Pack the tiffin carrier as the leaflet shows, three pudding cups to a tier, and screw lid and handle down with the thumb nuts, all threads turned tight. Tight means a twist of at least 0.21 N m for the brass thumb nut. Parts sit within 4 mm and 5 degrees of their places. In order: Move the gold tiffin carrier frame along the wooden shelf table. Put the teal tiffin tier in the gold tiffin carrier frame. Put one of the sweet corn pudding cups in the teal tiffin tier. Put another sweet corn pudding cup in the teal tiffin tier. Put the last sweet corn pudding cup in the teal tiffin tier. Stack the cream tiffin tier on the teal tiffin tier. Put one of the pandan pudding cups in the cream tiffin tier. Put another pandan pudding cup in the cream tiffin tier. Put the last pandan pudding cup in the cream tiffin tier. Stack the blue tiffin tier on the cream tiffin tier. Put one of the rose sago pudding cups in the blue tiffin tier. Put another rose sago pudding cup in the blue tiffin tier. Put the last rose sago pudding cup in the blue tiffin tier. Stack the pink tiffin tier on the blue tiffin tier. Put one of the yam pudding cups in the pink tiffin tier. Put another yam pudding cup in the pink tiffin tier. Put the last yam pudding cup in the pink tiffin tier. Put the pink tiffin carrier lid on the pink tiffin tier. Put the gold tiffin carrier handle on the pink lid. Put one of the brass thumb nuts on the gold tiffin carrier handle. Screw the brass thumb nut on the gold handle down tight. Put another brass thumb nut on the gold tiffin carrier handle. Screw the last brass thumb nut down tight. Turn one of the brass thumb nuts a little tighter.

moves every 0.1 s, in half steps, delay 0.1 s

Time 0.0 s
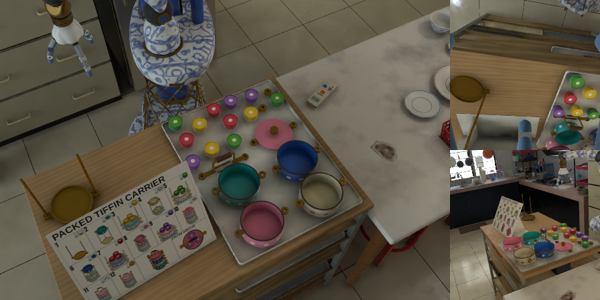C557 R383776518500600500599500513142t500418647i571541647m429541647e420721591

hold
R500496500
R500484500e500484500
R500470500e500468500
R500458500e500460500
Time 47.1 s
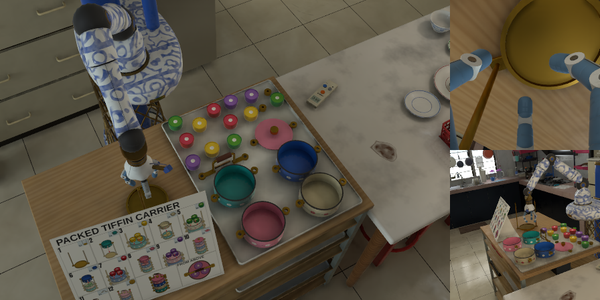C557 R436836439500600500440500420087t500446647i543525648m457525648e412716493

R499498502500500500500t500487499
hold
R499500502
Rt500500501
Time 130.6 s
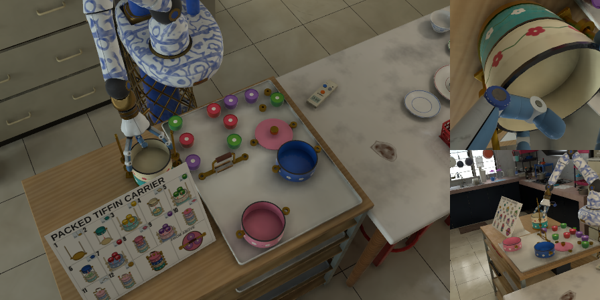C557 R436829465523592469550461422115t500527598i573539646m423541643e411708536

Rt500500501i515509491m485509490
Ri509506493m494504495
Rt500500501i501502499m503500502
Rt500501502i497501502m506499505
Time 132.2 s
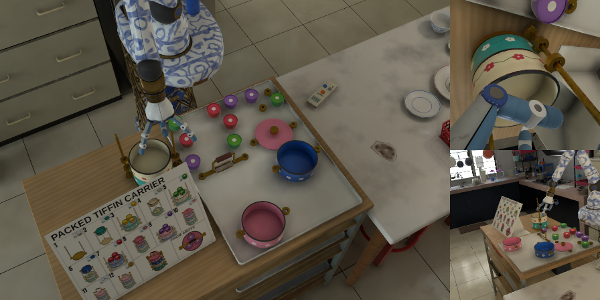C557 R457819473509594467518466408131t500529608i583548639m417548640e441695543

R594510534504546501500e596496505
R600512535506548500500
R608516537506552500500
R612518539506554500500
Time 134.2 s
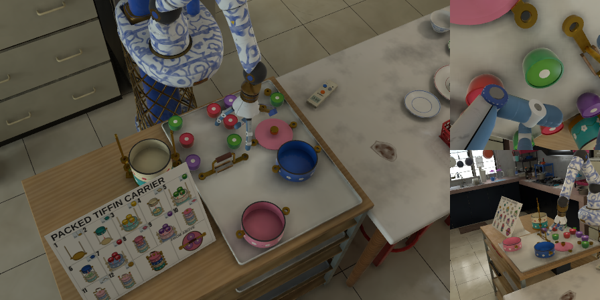C557 R513838494484597484432478430107t500529609i567539648m433539648e492710539

Rt500500496i486492504m513492504
Rt500499497m509495502
Rt500499498i494496500m506497500
Rt500498499i495497500m505497500
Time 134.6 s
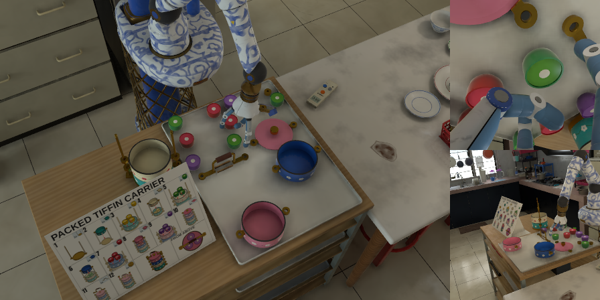C557 R513838494484597484432478430086t500528606i553531652m446531652e492710539

Rt500499497i495497499m504498499
Ri495497499m505497499
Rt500500496i495497499m505497499
R500502500t500500496i495497499m505497499
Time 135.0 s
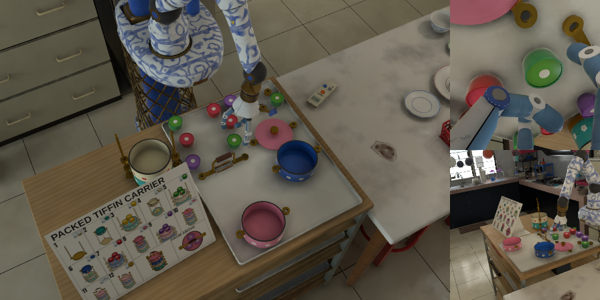C557 R513838494484597484432478430075t500527602i547527651m452528651e492710539

R498514499i495497499m505497499
R497528497i495497499m505497499
R494532492i495497498m505497498
R490528491t500500501i495497498m505497498
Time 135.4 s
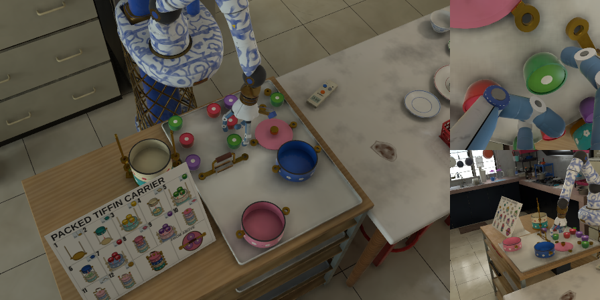C557 R513843494484597484432478430066t500527599i541524649m458524649e495713537

R492514493i496498498m505497498
Rt500501502i497498498m504497498
R500500500t500501502i498499499
Rt500501502
Ri491495500m509495500
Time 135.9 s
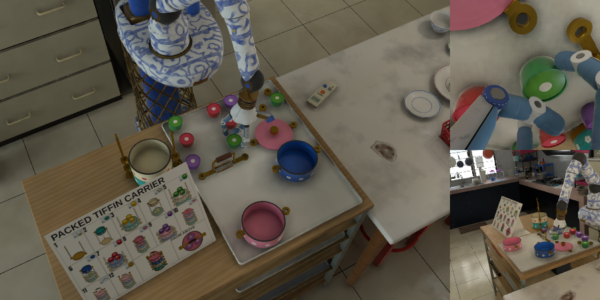C557 R512845493484597484432478430058t500528602i536521647m464521647e495714536

hold
Ri491495500
Ri492496499m506497499
Ri489495498m510496498
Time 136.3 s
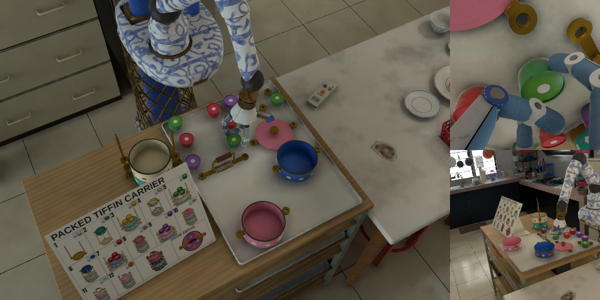C557 R512845493484597484432478430051t500529602i532517647m468517647e495714536

Ri486495496m513496496
Ri485495495m516495495
Ri484497495m518496495
Ri482499495m519498495
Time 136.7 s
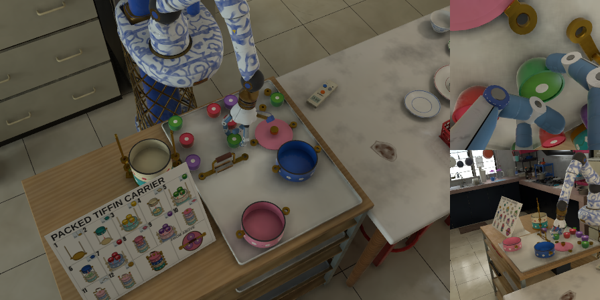C557 R512845493484597484432478430048t500529602i530514647m469515647e495714536

hold
hold
R498476499
R492450498500502500500
R466432494500514500500e449456517
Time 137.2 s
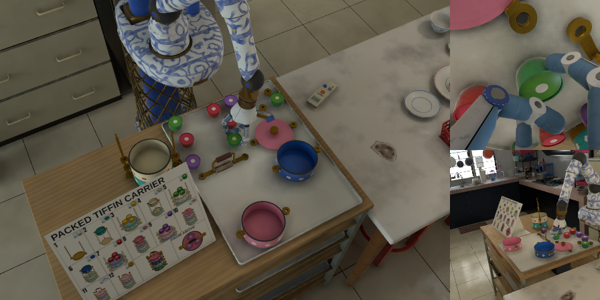C557 R511842493485597484432478430048t500529602i530515647m469516647e492710538

R437426488500528500500e437454517
R410432480500540500500e437458515
R395444476500546500500e441468508
R391454475500550500500
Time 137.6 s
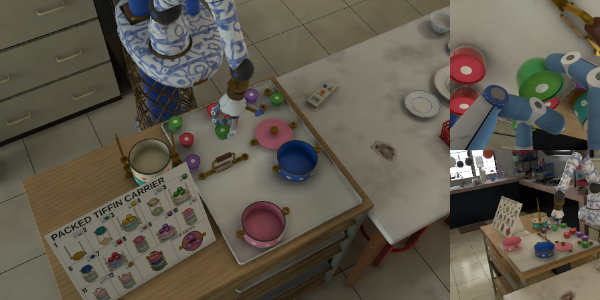C557 R496827489482598487418478448048t500529602i530515647m469516647e478701541

R387458474501550502500
R387458472501550502500
R388460470500550500500
R388462463500548500500
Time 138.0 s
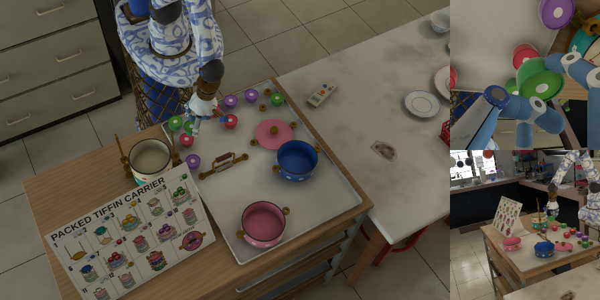C557 R472818484479598495404478482048t500529602i530515647m469516647e468697542

R391462454501548502500
R396466443501548502500
R404474435499546502500
R422492423499548502500
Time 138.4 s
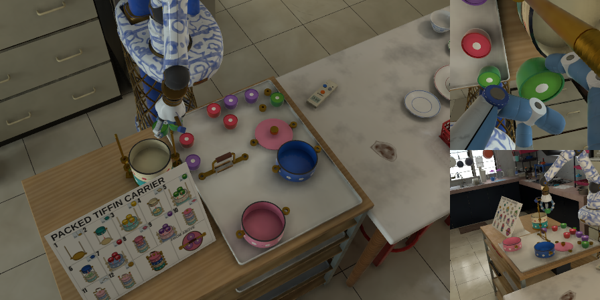C557 R448810473479598504404478517048t500529602i530515647m469516647e463700534

R445512417499546502500
R469532441499528502500
R490540476498510501500
R501526496498502501500
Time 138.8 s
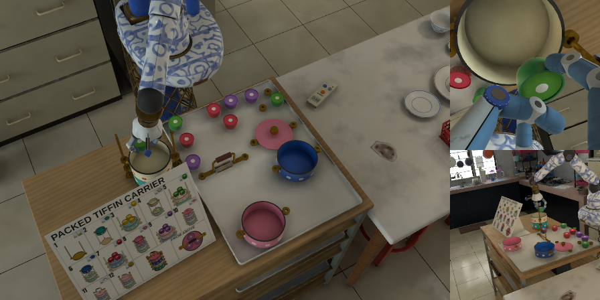C557 R437814459480597510412478542048t500529602i530515647m469516647e463710521

hold
hold
hold
R498516499
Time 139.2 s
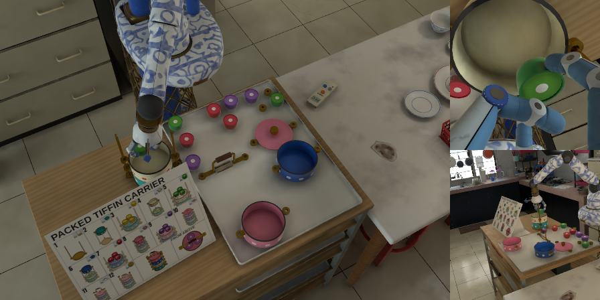C557 R438816459480597510412477543048t500529602i530515647m469516647e463710520

R496532499
R496542499e493516481
R498544499
R498538499
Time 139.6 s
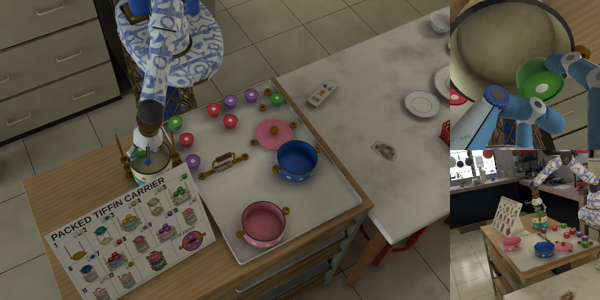C557 R437824459480597510412477543048t500529602i530515647m469516647e462714516

R500526500
R499512502
hold
R500500500
